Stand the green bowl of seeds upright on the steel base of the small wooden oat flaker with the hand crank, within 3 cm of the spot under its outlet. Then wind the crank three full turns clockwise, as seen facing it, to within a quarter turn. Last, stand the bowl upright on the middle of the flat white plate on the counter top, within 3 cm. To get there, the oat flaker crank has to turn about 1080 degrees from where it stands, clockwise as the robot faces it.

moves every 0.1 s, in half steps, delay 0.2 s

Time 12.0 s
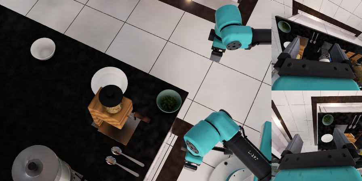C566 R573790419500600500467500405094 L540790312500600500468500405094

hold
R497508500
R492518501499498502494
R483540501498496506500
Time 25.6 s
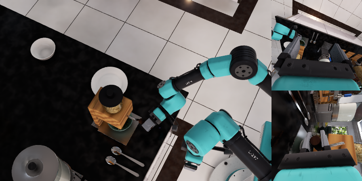C566 R496880363426524437488403477024 L540790312500600500468500405094

R454460412
R461444423
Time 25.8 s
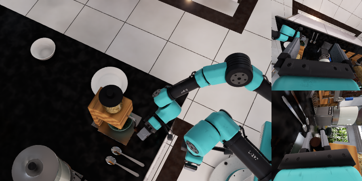C566 R490879352426523437489403478024 L540790312500600500468500405094

R470430443
R479418458
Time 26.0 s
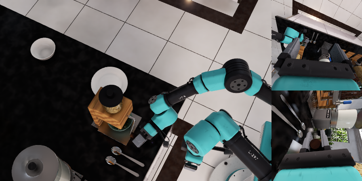C566 R485875344426524437488403478024 L540790312500600500468500405094

R492410482
R503404503
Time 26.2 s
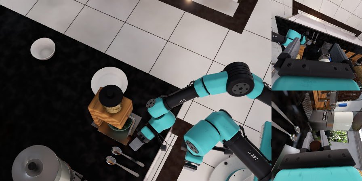C566 R483867338426523437488403478024 L540790312500600500468500405094

R518406531
R529416552 L500500500
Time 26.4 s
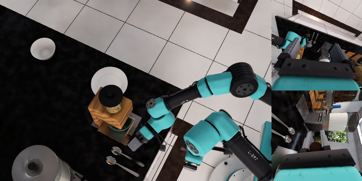C566 R482857337426523437488403478024 L540790312500600500468500405094

R540432572
R545450582
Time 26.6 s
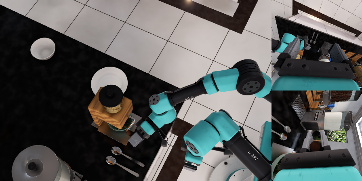C566 R484848341426523437488403478024 L540790312500600500468500405094

R542474576
R531494559
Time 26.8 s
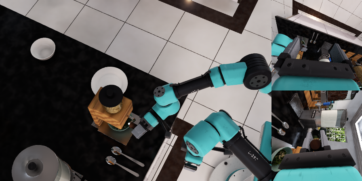C566 R488841348426523437489403478024 L540790312500600500468500405094

R519502536
hold
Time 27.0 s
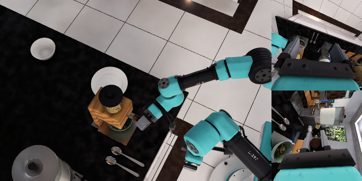C566 R492838355426523437489403478024 L540790312500600500467500405094

R503506505
hold
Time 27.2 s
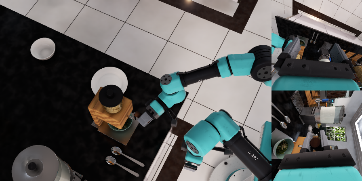C566 R494838358426523437488403478023 L540790312500600500467500405094

hold
R502506504501500498500
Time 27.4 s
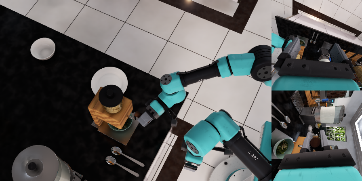C566 R494838358426523437488403478023 L540790312500600500468500405094

R505506507
R513506525
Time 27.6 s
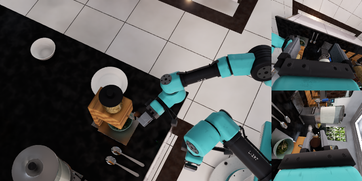C566 R494838358426523437488403478023 L540790312500600500468500405094

R524508545
R536520566
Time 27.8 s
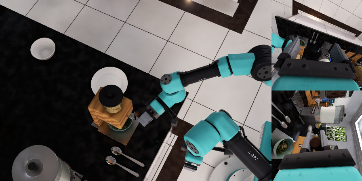C566 R494838359426524437488403477024 L540790312500600500468500405094

R544536581
R541554575
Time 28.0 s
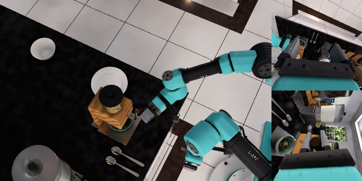C566 R497839364426523437489403478024 L540790312500600500468500405094

R534568561
R524582542
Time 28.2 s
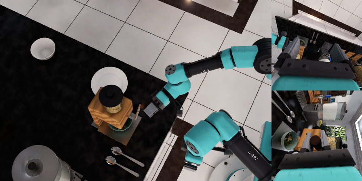C566 R501844372426523437489403478024 L540790312500600500468500405094

R513590522
R498598496
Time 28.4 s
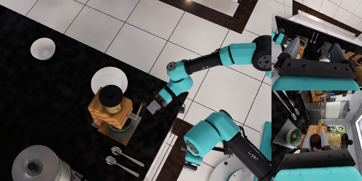C566 R504851377426523437488403478024 L540790312500600500468500405094

R485594471
R471588445
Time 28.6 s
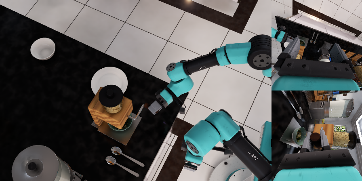C566 R505861379426523438489403477024 L540790312500600500467500405094

R462572427 L500500500
R453550411
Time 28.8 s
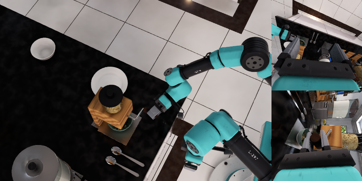C566 R503870375426524438488403477024 L540790312500600500467500405094

R448530402
R445504399
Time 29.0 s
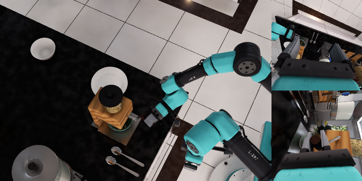C566 R499878368425524438488403477024 L540790312500600500468500405094

R448480402
R454460412
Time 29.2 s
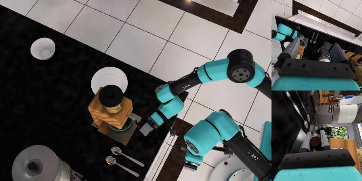C566 R493880357426524437488403477023 L540790312500600500468500405094

R461444423 L498500499
R469428441
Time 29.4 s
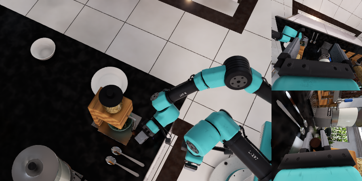C566 R488878348426524437488403477023 L540790312500600500468500405094

R479418460
R490410484
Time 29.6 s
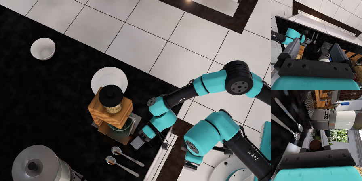C566 R484871340426524437488403477023 L540790312500600500467500405094

R505404504
R518408529 L502500501
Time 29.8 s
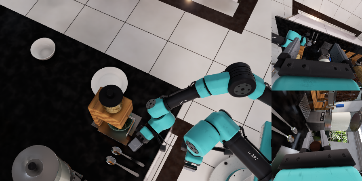C566 R482862337426523437489403478024 L540790312500600500468500405094

R528418551
R539434571
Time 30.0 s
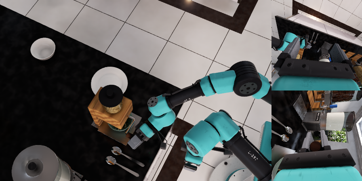C566 R483852338426523437489403478024 L540790312500600500468500405094

R546450585 L500500500
R551474594
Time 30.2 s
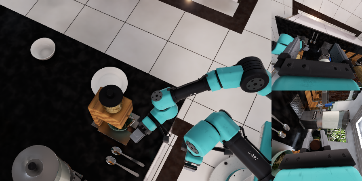C566 R486844344426523437488403477024 L540790312500600500468500405094

R552496598
R552518596
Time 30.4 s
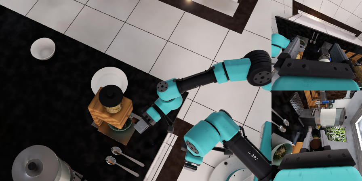C566 R491839353426524437488403477024 L540790312500600500467500405094

R549536587
R542554576
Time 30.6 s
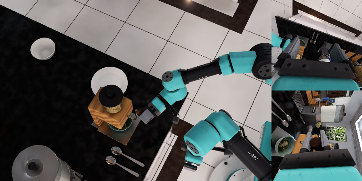C566 R497839363426524437488403477024 L540790312500600500467500405094

R534568561
R524584545
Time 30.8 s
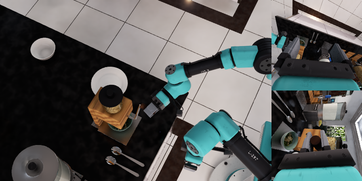C566 R501844372426523437489403477024 L540790312500600500468500405094

R513592522
R498596496
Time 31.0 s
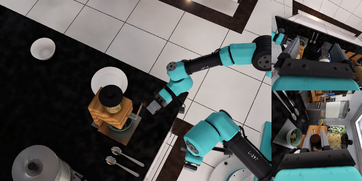C566 R504851377426523437488403478024 L540790312500600500468500405094

R484596470 L500500500
R472588447
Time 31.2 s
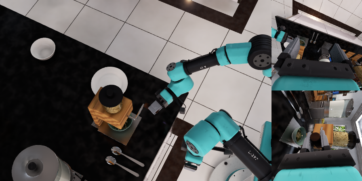C566 R505860379425523437489403478024 L540790312500600500467500405094

R461576429
R454552412 L500500500
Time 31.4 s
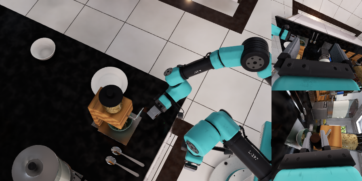C566 R503870375426523437488403477024 L540790312500600500467500405094

R448532402
R446504397
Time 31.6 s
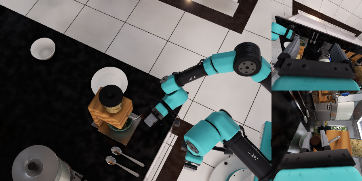C566 R499877368426524437488403477023 L540790312500600500468500405094

R448480402
R454458412
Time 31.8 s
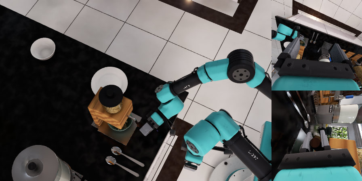C566 R493881357426524437488403477023 L540790312500600500468500405094

R461442423 L500500500
R469428441
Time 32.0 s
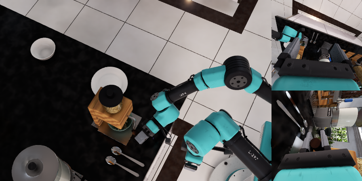C566 R488878348426523437489403478023 L540790312500600500468500405094

R479418460
R493410483
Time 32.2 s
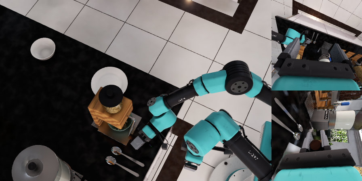C566 R484871340426523437489403478023 L540790312500600500468500405094

R505408504
R518410531
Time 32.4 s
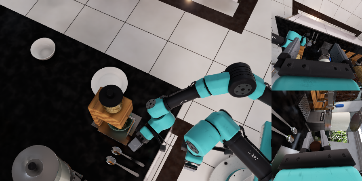C566 R482862337426523437488403478024 L540790312500600500468500405094

R529420552
R540436570
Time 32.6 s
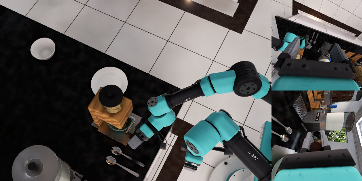C566 R483852338426523437489403478024 L540790312500600500468500405094

R545452582 L500500500
R542476574
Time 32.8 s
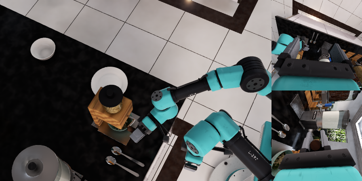C566 R486844344426523437489403478024 L540790312500600500468500405094

R531494556
R519502533
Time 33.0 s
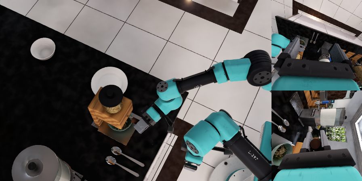C566 R491839353426523437488403478024 L540790312500600500467500405094

hold
R502504504
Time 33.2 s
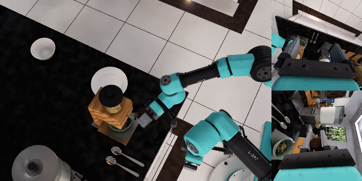C566 R494838358426524437488403477023 L540790312500600500467500405094

hold
hold
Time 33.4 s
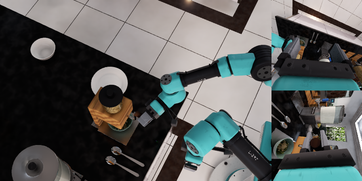C566 R494838358426524437488403477023 L540790312500600500468500405094

R503504505501500498521
R506504508
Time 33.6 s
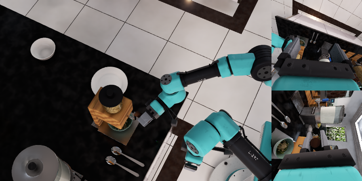C566 R494838358426524437488403477023 L540790312500600500468500405094

R508502507
R506500502
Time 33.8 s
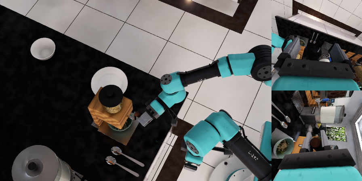C566 R494838359426524438488403477030 L540790312500600500468500405094

R511498509 L500500500
R520496520
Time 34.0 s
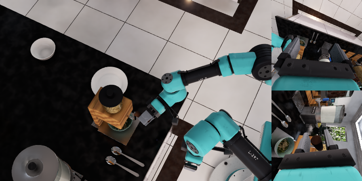C566 R495838359426524438488403477044 L540790312500600500467500405094

R532496539501500498500
R539502558505500497500
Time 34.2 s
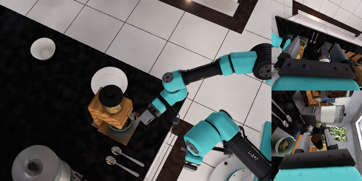C566 R496838361426524437488403477044 L540790312500600500468500405094

R521528574514502493500
R496554581522502490500
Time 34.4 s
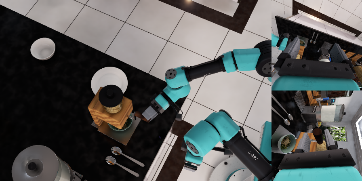C566 R500837366426525438487404476044 L540790312500600500468500405094

R482570582527502487500
R477572581527504487500
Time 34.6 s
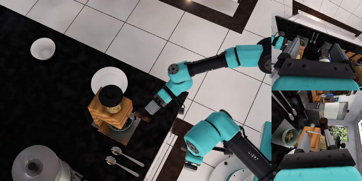C566 R502841374426531440484406470044 L540790312500600500468500405094

R471576576530504487500
R468580570532504485500
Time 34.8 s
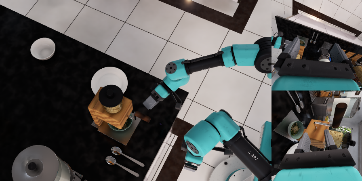C566 R500849383428541444479410461044 L540790312500600500468500405094

R461582557533504484500
R456584541534504485500
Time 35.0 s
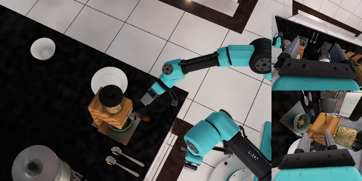C566 R497857391430551450474417451044 L540790312500600500468500405094

R451586523537504485500
R450584512536504483500
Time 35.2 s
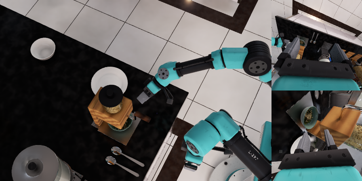C566 R493866397433560458469425442044 L540790312500600500468500405094

R451576502533504486500
R457566497529504488500
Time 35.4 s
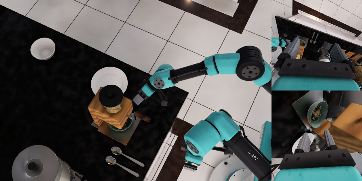C566 R488875400436570467464435433044 L540790312500600500468500405094

R469548497521502491500
R480530499514502496500
